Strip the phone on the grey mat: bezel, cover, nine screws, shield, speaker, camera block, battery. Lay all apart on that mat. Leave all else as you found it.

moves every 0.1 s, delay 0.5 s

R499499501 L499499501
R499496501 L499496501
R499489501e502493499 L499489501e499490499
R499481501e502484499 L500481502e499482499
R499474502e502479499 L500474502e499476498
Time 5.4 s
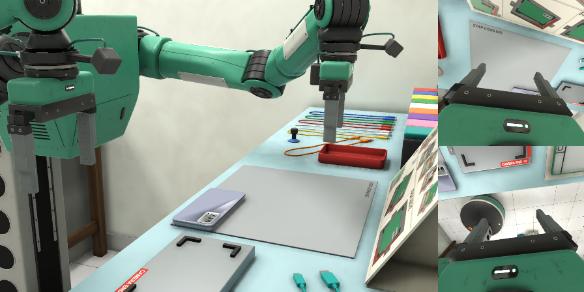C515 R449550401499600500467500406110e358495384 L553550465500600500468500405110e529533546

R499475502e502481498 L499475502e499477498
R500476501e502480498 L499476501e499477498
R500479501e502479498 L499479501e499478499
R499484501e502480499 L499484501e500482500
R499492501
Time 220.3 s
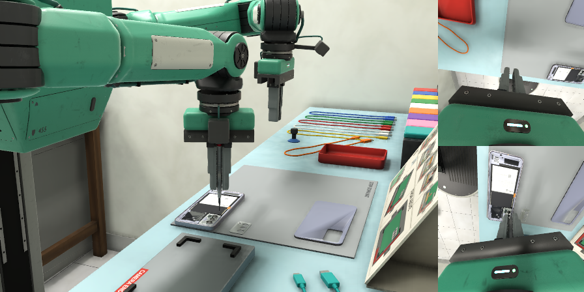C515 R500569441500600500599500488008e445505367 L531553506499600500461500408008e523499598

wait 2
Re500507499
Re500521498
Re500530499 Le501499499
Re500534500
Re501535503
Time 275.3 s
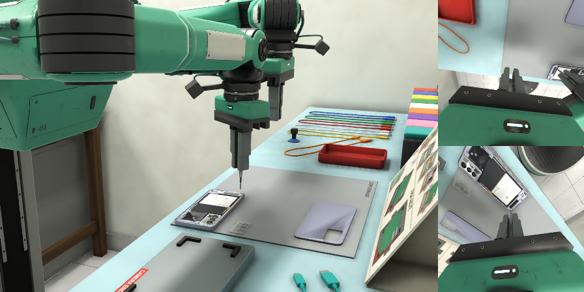C515 R510568466499600500446500584008e464504386 L531552506499600500461500408008e523499598

R479502509500559500500
R483503508500559500500
R488503505500559500500
R494501503501560500500
R498500501501556500500
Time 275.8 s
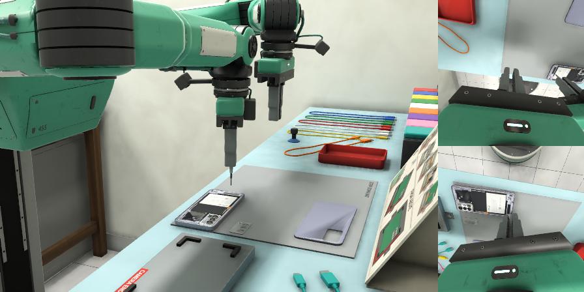C515 R504567469500600500517500599008e464502386 L531552506499600500461500408008e523499598

R499499500500536500500
R499499499
R499499499500502500500
hold
hold
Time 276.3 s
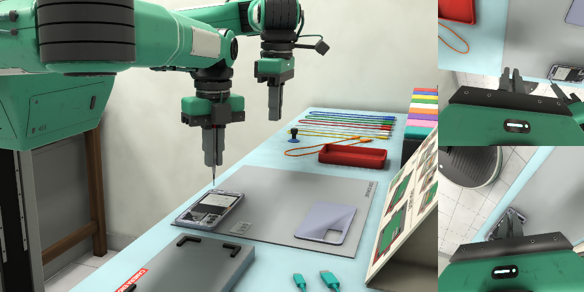C515 R497568472500600500590500543008e464501387 L531552506499600500461500408008e523499598

hold
hold
Re500507499
Re500521497
Re501532499
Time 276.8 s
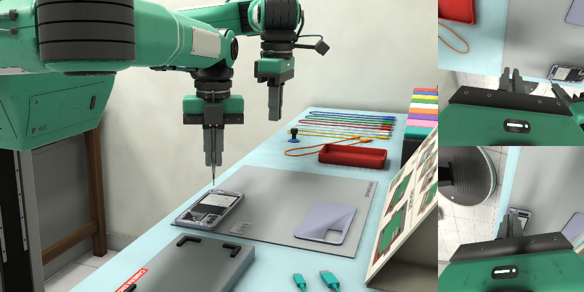C515 R497568472500600500600500502008e464501387 L531552506499600500461500408008e523499598

hold
hold
Re499546502
Re499551502 Le501497499
hold
hold
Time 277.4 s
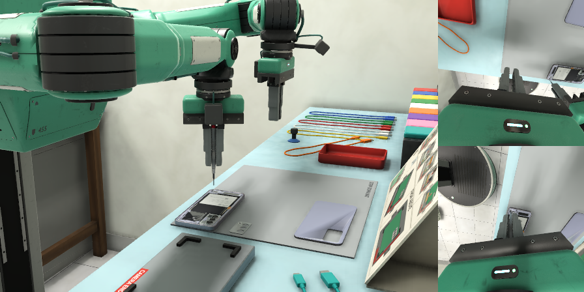C515 R497569472500600500600500502008e464508386 L531553506500600500461500408008e523499598

hold
hold
R498502500
R497504499
R497505499
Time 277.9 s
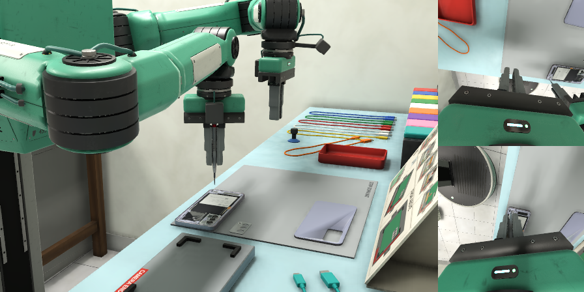C515 R497568472500600500600500502008e464522386 L531552506500600500461500408008e523498598

R498506499
R498511499
R497517498
R497518498
R498517498500497502500
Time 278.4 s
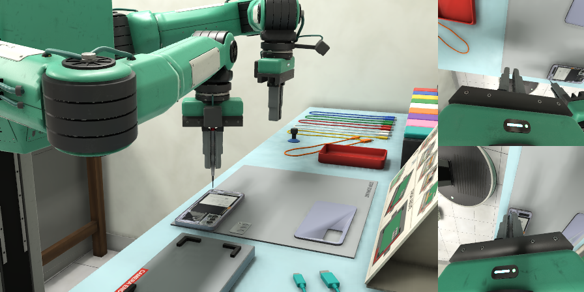C515 R497570472500600500600500502008e464523386 L531552506499600500461500408008e523498598

R498517498500476502500
R497517498499453501500
R497517498499441501500
R497517498499439501500
R497517498499439501500
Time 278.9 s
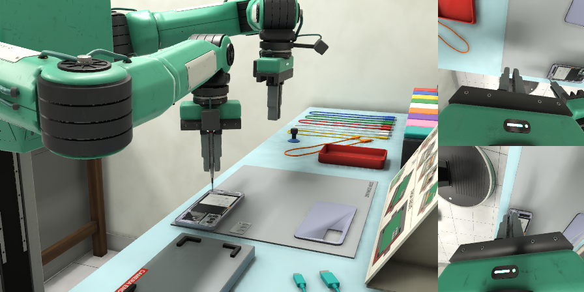C515 R497571472502600500600498502009e463524386 L530552506500600500461500408008e523498598

R497517497499438501500
R497517497499438502500
R497516497499438502500
R498515497499439501500
R498513497499439501500
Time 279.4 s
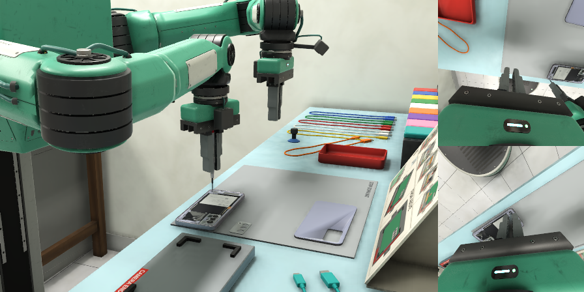C515 R496571472501600500572499570008e463522386 L530552506500600500461500408008e523499597

R499511498499438501500
R499509498499438501500
R499507498499438501500
R499505499499439501500
R500505499499439501500e500497500
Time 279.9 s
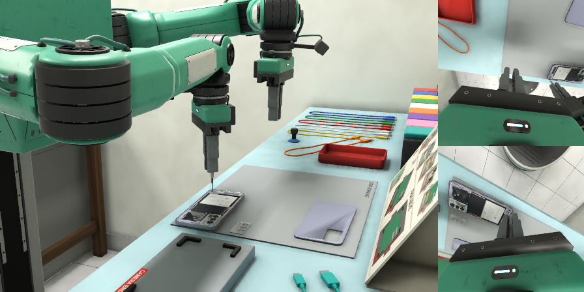C515 R496571471501600500462500592008e463520385 L530552506500600500461500408008e523499597

R500505499500439500500e499497500 Le500499500
R499505499500438500500
R499505499500438500500
R500505500499439500500
R499505500499439500500
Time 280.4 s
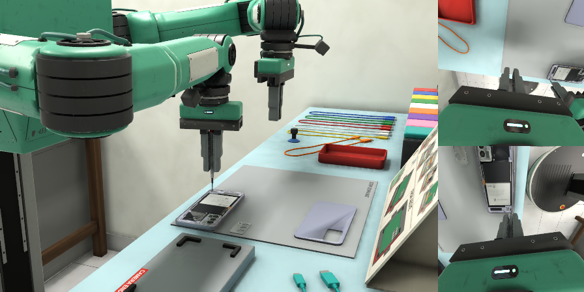C515 R497571471500600500400500509008e463518385 L531552506499600500461500408008e523499598

R499505500499438500500
R499505500500438500500
R499505500500439500500
R499505500500439500500
R499505500499439500500
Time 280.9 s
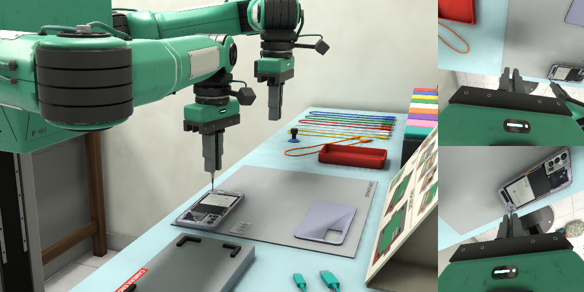C515 R497571471501600500446500416008e463516385 L531552506500600500461500408008e523498598

R498505500499443500500
R498505500500463500500
R499505500500484500500
hold
hold
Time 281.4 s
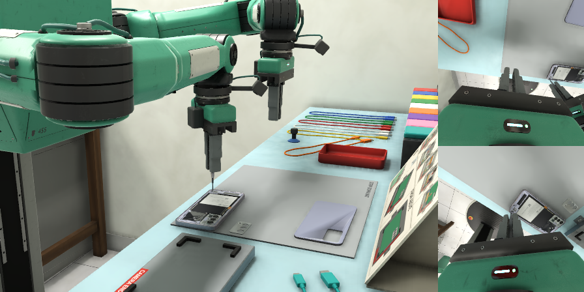C515 R497571472500600501549500413008e463515385 L531552506500600500461500408008e523498598

R499499500
R499494500500504500500
R500493499500524500500
R499495499500546500500
R499498499500558500500e499498499
R499499499500560500500 Le501502499
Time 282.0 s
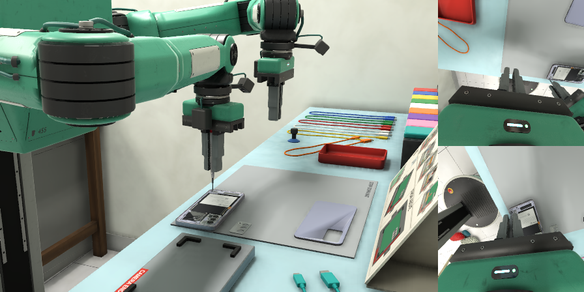C515 R497571472500600500582500443008e464515386 L531552506500600500461500408008e523498598

R499499499500560499500e500498499
R498500499501561500500
R500495498501561500500
R498498498500561500500
R498499499500560500500
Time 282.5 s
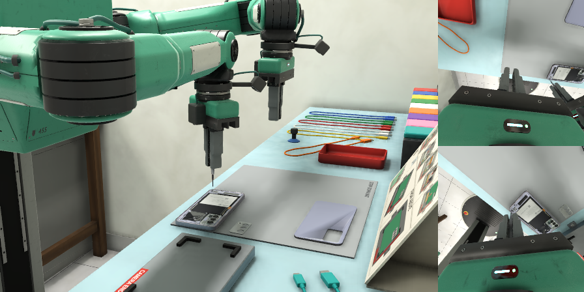C515 R497569472500600500540500409008e464514386 L531552506499600500461500408008e523497598

R498499500500560500500
R498499500500561500500
R498499500500561500500
R497499500500560499500e499499499
R497499499500560499500 Le500500499
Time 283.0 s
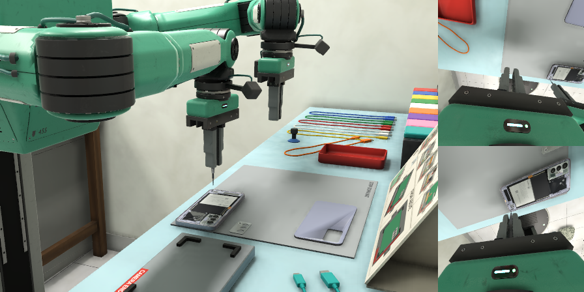C515 R497568471500600500438500422008e463513385 L531552506499600500461500408008e523499598

R498500500500561500500e499499499
R498501500501561500500 Le500504500
R500497501500561499500e500496500
R498501501500560500500 Le500506499
R499498501500560500500e501497501
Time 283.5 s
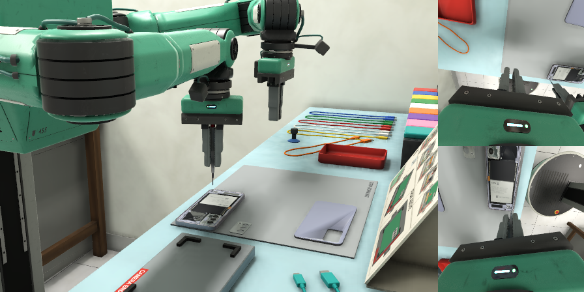C515 R497568471500600499402500518008e463513385 L531552506499600500461500408008e523498598

R498501500500561500500
R500497500500561500500
R499500501501561500500
R499500501500560500500
R499499500500560500500
